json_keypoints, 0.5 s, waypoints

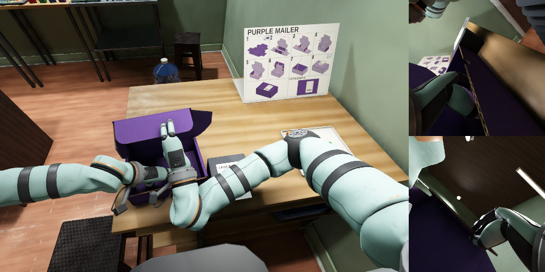R 439 23 1023, 96 11 -25, 25 2 97, 6, tips 13 33 102, 17 52 106, 2 53 107. L 391 71 836, 25 3 -97, -19 98 -2, 42, tips 13 -13 105, 18 -67 106, 3 -68 105. Base. Head -10 46. Camera 119 -13 1387, 61 -12 -78, -17 -99 2
{"right": {"points": [323.0, 10.0, 1052.5, 435.3, 22.9, 1010.1, 441.8, 23.5, 1035.6], "thumb": [12.9, 33.3, 102.3], "index": [16.7, 51.7, 105.5], "middle": [1.8, 52.8, 106.7]}, "left": {"points": [361.4, 67.8, 952.4, 385.6, 101.5, 835.6, 397.1, 40.8, 836.8], "thumb": [13.1, -13.1, 104.8], "index": [17.9, -67.4, 105.6], "middle": [3.1, -67.5, 105.2]}, "base": [0.0, 0.0, 0.000], "head": [-0.173, 0.802]}

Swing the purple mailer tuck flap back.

{"right": {"points": [340.8, 10.8, 1028.9, 447.3, 23.1, 969.2, 462.3, 24.7, 1018.3], "thumb": [12.8, 19.8, 104.5], "index": [17.8, 62.9, 105.1], "middle": [4.2, 62.0, 104.0]}, "left": {"points": [363.0, 69.2, 941.9, 385.4, 108.0, 824.9, 399.0, 36.9, 826.3], "thumb": [15.1, -5.5, 105.4], "index": [20.3, -74.5, 105.3], "middle": [3.1, -67.8, 105.2]}, "base": [0.1, -0.1, 0.000]}
